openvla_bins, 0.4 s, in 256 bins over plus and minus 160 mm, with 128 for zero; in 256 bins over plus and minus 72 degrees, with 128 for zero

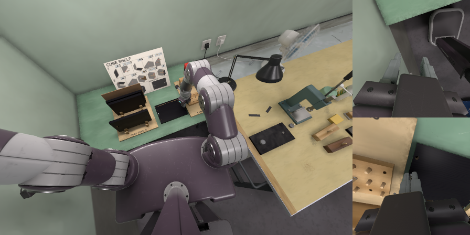R 58 -98 1001, -1 40 92, -67 68 -30, 5. L -460 206 552, 0 42 91, 100 8 -3, 45. Base. Camera 1713, 0 -42 -91

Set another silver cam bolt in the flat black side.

128 127 127 128 128 128 53 128 128 128 128 128 128 123 128 128 128
